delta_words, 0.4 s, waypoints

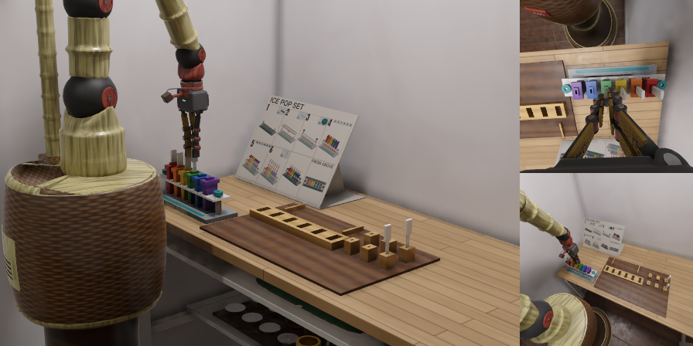R -191 590 2287, 1 100 -1, -59 1 80, 7. Base. Camera 767, 0 28 96, 100 0 0

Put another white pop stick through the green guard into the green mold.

R down 26 near 1 tipaway 1 close 7
